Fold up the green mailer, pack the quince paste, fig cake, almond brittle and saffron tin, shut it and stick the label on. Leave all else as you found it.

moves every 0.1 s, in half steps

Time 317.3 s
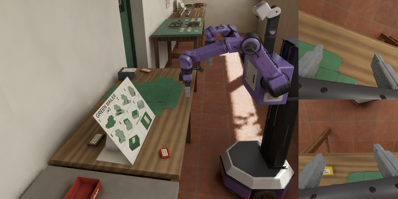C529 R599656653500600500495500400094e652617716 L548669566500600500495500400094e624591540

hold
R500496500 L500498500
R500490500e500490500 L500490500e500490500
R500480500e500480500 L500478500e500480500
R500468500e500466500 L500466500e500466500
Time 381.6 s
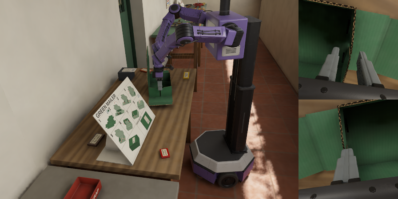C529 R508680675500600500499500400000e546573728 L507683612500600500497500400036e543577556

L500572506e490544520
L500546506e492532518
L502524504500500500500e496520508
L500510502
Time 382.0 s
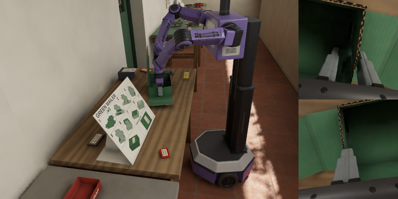C529 R508680675500600500499500400000e546573728 L507692613500600500498500400036e541583559

hold
hold
hold
L498500500500500500464
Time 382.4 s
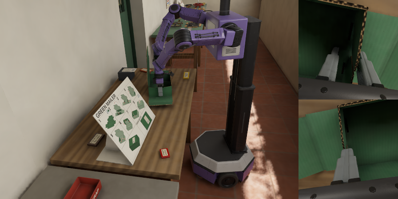C529 R508680675500600500499500400000e546573728 L507693613500600500498500400035e541584559

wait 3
L500504500
L500508500
L500510500
hold
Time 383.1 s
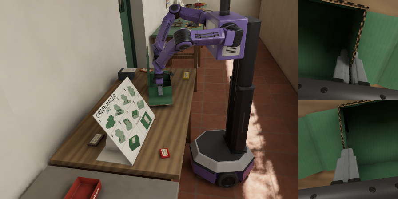C529 R508680675500600500499500400000e546573728 L507693613500600500498500400006e541584559

hold
R498472514498500500500
R500442532494500500500
R500438564490500500500
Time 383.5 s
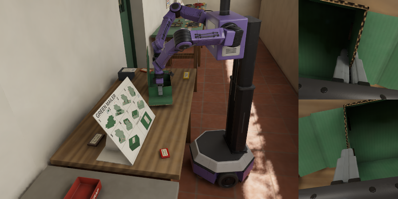C529 R508675678500600498499498400000e548571730 L507693613500600500498500400006e541584559

R504458594484500500500e572498600
R504484614482502500500e582522610
R504498624480502500500
R506506626480502500500
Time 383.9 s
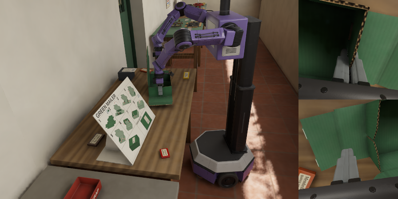C529 R508672695499599488499488401000e560572747 L507693614500600500498500400006e541584559

R506508626480500500500
R504514624480500500500
R504526618480500500500e574548554
R504556594484502500500e542550532
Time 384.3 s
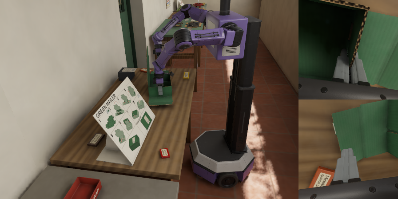C529 R509674715499597476499476403000e573578759 L507693613500600500498500400006e541584559

R502586562488502500500e506550510
R500612524
R498616490494500500500
R498580452484500500500
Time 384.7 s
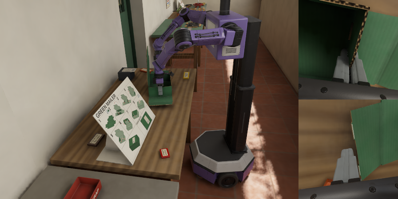C529 R509691719500596471498471404000e572586759 L507693613500600500498500400006e541584559

R496532420470500502500
R494488408458500502500
R494462406454500504500 L500510498
R496448412460500502500
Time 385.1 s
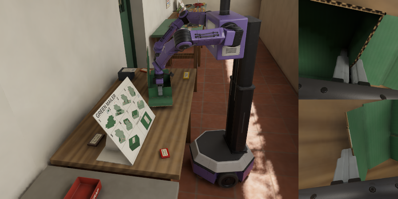C529 R509690706499588452498452412000e570590758 L507693613500600500498500400007e541584559

R496438424470500502520e518504510
R496438432482500500500
R496444434490500500540
R496456432498500500536
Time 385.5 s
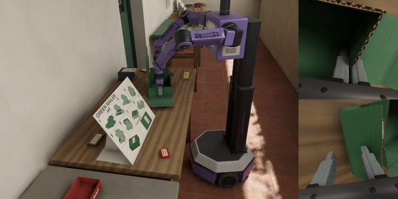C529 R509681695499582443498443418055e571590759 L507693613500600500498500400007e541584559

R496468424502500500511
R496478408508500500500
R494486400512500498500 L502510500
R496492420
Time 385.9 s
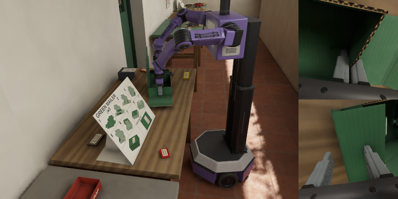C529 R508677681499585447498447415059e566585755 L507693613500600500498500400007e541584559

R498496454
hold
hold
hold
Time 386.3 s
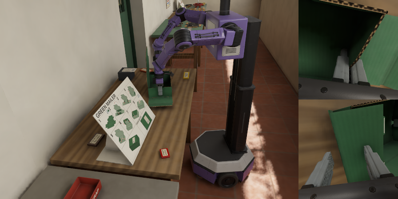C529 R508676677499585448498448415060e562583752 L507693613500600500498500400007e541584559

hold
R498502468508500500500
R496504440512500500500e456482456
R496508430508500500500
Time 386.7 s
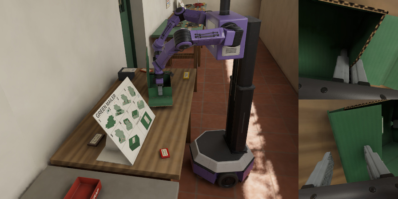C529 R508676672499587451498451413059e559582749 L507693614500600500498500400007e541584559

R496512438502500502500
R498520460508500508500
R498528478520500514495
R496534492534500518500
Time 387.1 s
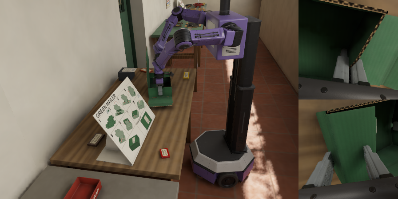C529 R508680666495590456500456410055e553580742 L507693613500600500498500400007e541584559

R492538498542502518490e446426392
R490538504546504520500e446418362
R486540506546506524490e452420334
R484540512544508526490e462434318
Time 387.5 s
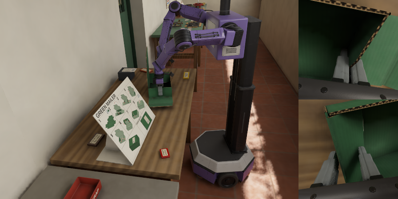C529 R507686666483596480502480402039e546567723 L507693613500600500498500400007e541584559

R484538516542510528490e474460340
R484534522536510530480
R486534522526508532500 L500508500498500500519
R486528514516504524493
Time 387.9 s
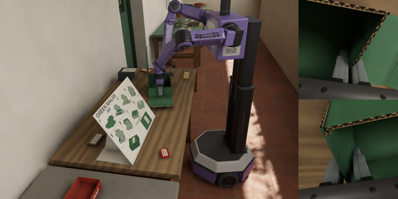C529 R505690669467594498499498400020e543563703 L507694613500600500498500400023e541584559

R490524510508502514497
L498502502500500500500
R496506502
hold
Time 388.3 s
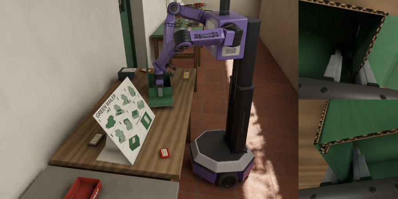C529 R504692670463593500499500400020e541566703 L507694613500600500498500400026e541585559

hold
hold
R498500500500502502490
hold
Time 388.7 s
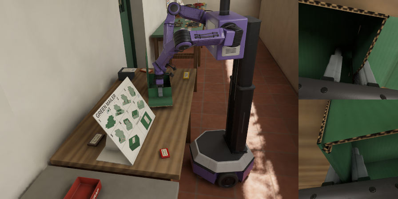C529 R504692670463593500498499400016e541566704 L507694613500600500498500400026e541585559

hold
R500500500502500500500
R500500500502500500493
hold
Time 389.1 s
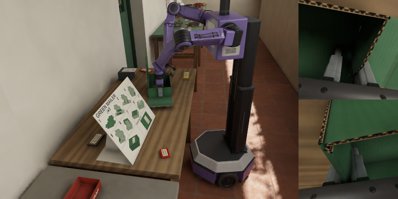C529 R504692670463593500498500400015e541566704 L507694613500600500498500400026e541585559

R500500500500500500504 L500500500
hold
hold
hold
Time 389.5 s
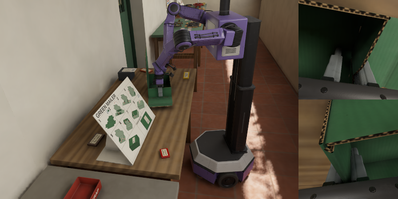C529 R504692670463593500498500400014e541566704 L507694613500600500498500400026e541585559

hold
hold
hold
hold
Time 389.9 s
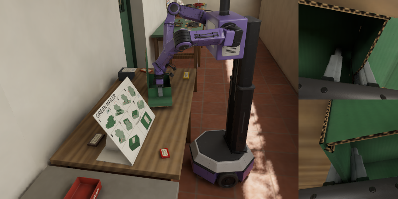C529 R504692670463593500498500400014e541566704 L507694613500600500498500400026e541585559

R494504500500500500506
R488508502502498500500
R488514502
R492522504506498500500
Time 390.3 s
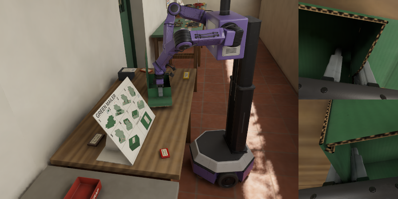C529 R503692670463593500499500400014e541566703 L507694613500600500498500400026e541585559

R494528506512500500500
R496532510518500500500
R498532512522500500506
R498536510524500500500
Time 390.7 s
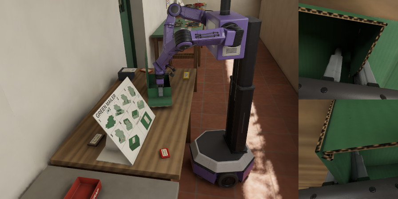C529 R503694671463593507499507400016e541567699 L508694613500600500498500400026e541585559

R496534508518500500506
R496532506514500502506
R496528506510500502506
R496528506
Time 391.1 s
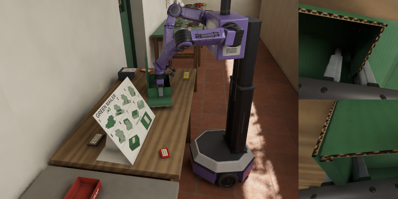C529 R503695671464593509500510401018e541568696 L508694613500600500498500400026e541585559

hold
hold
hold
hold
R492526508516502504512 L494502500500500500497
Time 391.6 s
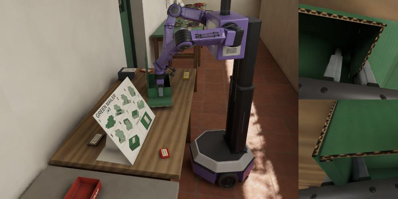C529 R503695671464593509501510401023e541568696 L508694613499600500498500400026e541585559

R490524512522502504500e496522448 L494496500500500500497
R488520510522500504500e498518448 L494458500
R488518506514502504500 L494416498
R488508502500502504503 L494388482502500498500
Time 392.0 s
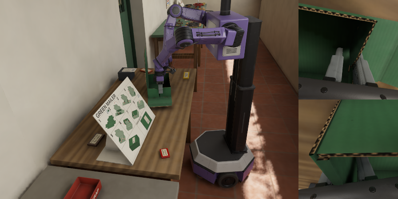C529 R503695672465592516501518402032e541568691 L508686613499600500498500400023e542581558

R490498496484504506500 L492388458504500498500e532430432
R490494490472502506500 L492418424510500498500e542456402
R492494488468502504500 L492452396514498498477e552484380
R496496490476500504500 L494482376518498498500e560506374
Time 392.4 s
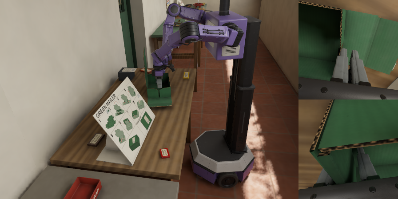C529 R502694671463593504500504400034e541567697 L506673601499600505499505400000e548572545

R498498492486500502466 L496496366520498498500e568522376
R500498496 L496506364522498498500e576530382
L496510364522498498500e580538392
R500500500 L494516364522498498500e580542406
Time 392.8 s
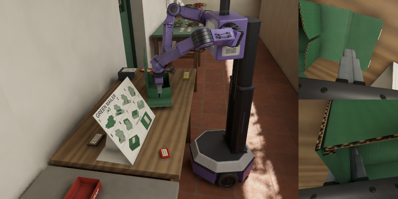C529 R502694670463593500500500400013e541567702 L506674579500598518500518402000e560576525

L494524370520500500500e572546424
L496554396516500500500
L498586428512500500500
L500610470
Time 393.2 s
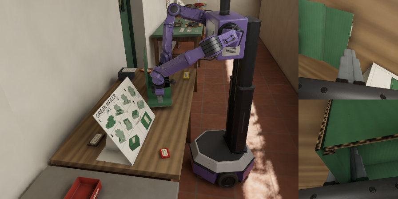C529 R502694670463593500500500400013e541567702 L506683563500596527500527404000e569584516

L500610506504500500500
L500574550516500500500e474548522
L502528582530498500500e490540510
L502486590542498500500e506538496
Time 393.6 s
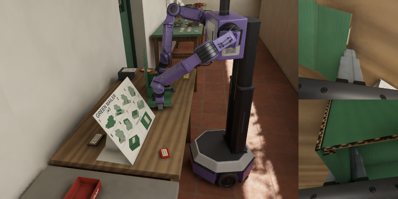C529 R502694672463593501500501400013e541567702 L505693568500593535500535407000e565591519

L504462588548500500500
L504450590542500500500
L500442574532500500520
L500440570
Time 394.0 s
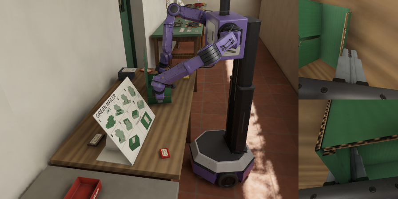C529 R502694671463593500500500400013e541567702 L506685580500584554500554416018e568594517

L500440576512500500540
L502456574504500500535
L504468578498500500517
L504478592492500500500e458478538
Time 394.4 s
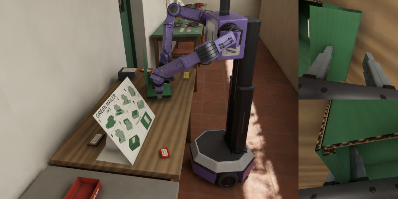C529 R502694670463593500500500400013e541567702 L506678593500583556500556417060e565591519

L502484600488500500500
L502490580488500500500
hold
hold
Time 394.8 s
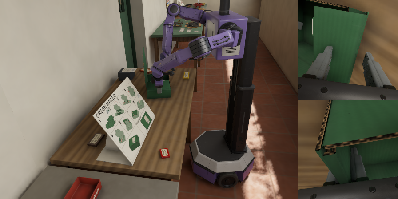C529 R502694670463593500500500400013e541567702 L505676604500586551501551414060e558587526

L502500504
hold
hold
L498502524494500500500
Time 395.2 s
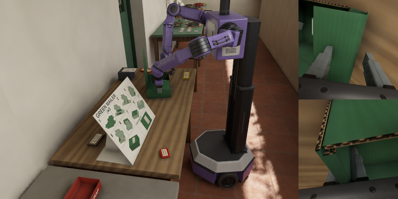C529 R502694670463593500500500400013e541567702 L506676605500586551501551414060e558587526

L496504546490500500500
L496506556494500500500
L498512552498500502500
L500520534492500508500
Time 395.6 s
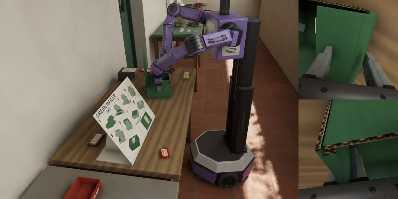C529 R502694670463593500500500400013e541567702 L505678613499588548500548412060e553585532

L500528520480500516495e474468548
L498534508468498520500e468450568
L494536502460496522489e464440590
L490540498456494524500
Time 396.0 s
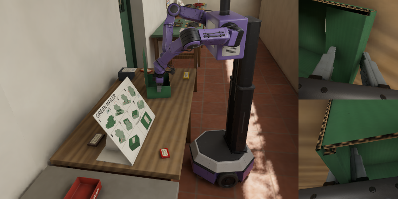C529 R502694670463593501500501400013e541567702 L505682614490594532498532405049e548579541

L488542498456494526490
L486542492458492528490
L484538490460492530490e484462634
L484540484468492534479e490482612
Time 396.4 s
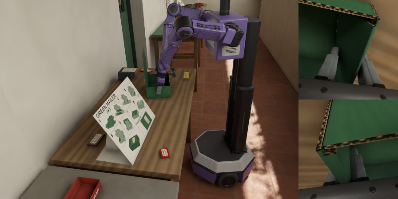C529 R502694671463593501499501400013e541567702 L503688612475597508498507400026e544569562

R500500498500500500523 L484534480476492534500e494498582
L490530490488494526500
hold
hold
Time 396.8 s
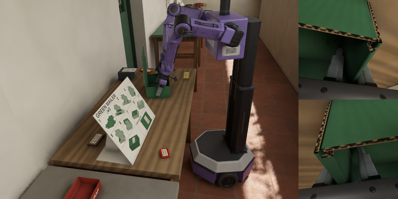C529 R502694670463593501499500400036e541567702 L501691610463593500501500400022e543568572

L498508498498500502496
hold
L498504498498500500500
L498504498498500500490
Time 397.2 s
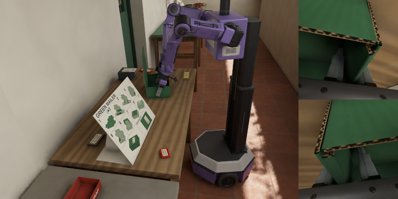C529 R502694670463593500499500400036e541567702 L501692610462593500500500400017e543569572

hold
hold
hold
L498504500498498500494
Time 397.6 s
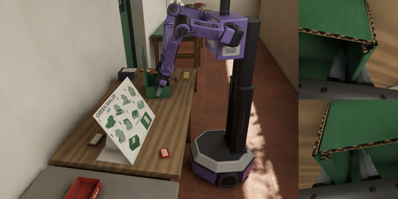C529 R502694670463593500499500400036e541567702 L501692610462593500500500400015e543569572

hold
hold
hold
hold
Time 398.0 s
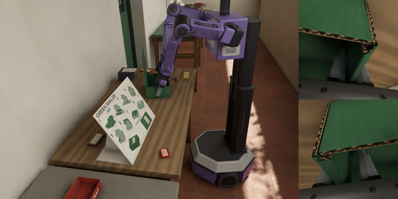C529 R502694670463593500499500400036e541567702 L501692610462593500500500400015e542569572

hold
hold
hold
L494506500500500500506
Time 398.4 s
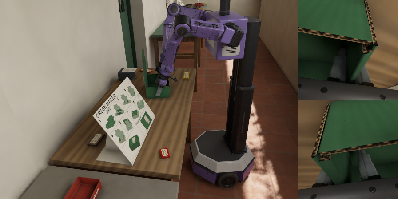C529 R502694670463593500499500400036e541567702 L501692610462593500500500400014e542569572

L490508500500502500500
L488516498498502500500
L492522496494500500500
L494530492488500500500
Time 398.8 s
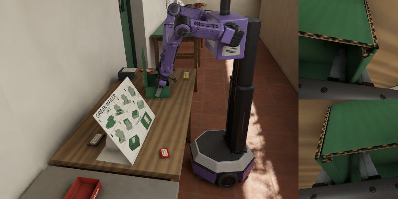C529 R502694670462593500499500400036e541567702 L500693610462593499499499400015e542570573

L496532490482500500506
L496534488476500500500
L496536490476500502500
L496534492482500502506
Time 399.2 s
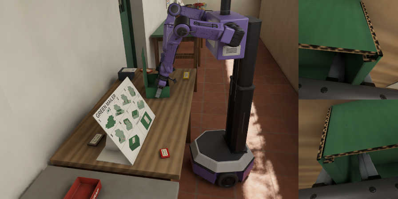C529 R503693670462593500499500400036e541567702 L500694609463593492499491400018e542571577

L496532494486498502506
L496530494490498502506
hold
hold
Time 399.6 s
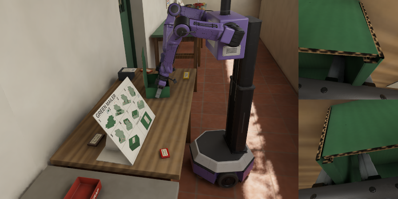C529 R503693670462593500499500400036e541567702 L500695609464593491498490401018e542572578

L494526492484498504512
L494524488476498504500
hold
L494518494486496506503
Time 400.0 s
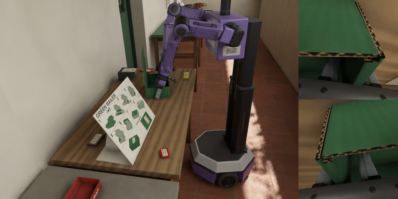C529 R503693670462593500499500400036e541567702 L501695608464592484498483402033e542572580

L494510500502496504500
R494496500500498500509 L494492506514496504511
R496458500 L494454508516498504500
R498424500 L496420506
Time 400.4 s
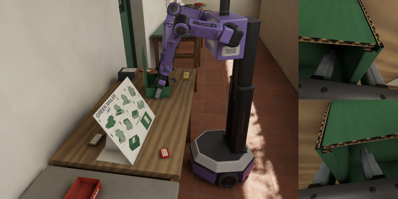C529 R502691670462593500500500400045e541566702 L500692608464593489499488401045e542570579

R500424500 L498420504
R504450500 L504446502
hold
hold
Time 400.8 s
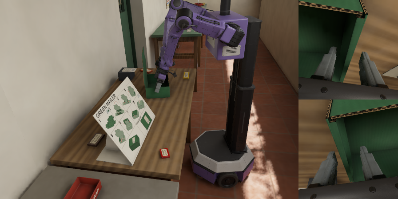C529 R502682670462593500500500400045e545557701 L500683609462592490499489401045e545561577

R496502500 L496502500
hold
hold
hold
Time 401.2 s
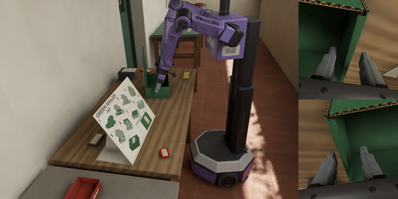C529 R502682670462593500500500400045e545557701 L500683609462592490499489401045e545561577

hold
R500458500 L500458500500500498500e512472478
R500418506500502498535 L500416496502498494500e524448456
R502398528498510494500 L498384478504498486500e534436418
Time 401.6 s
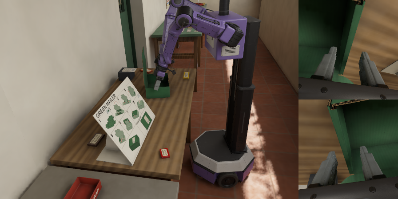C529 R501675671463593500500500400045e548552701 L499676608464593490500490401045e547558574

R504412556496520490500 L498384454506498478500e536450390
R498456588494530484500 L492404424508498470500e534476368
R488500610492536482500 L484428400508496466500e534502362
R474532622492538480500 L478448384508496466500e532520368
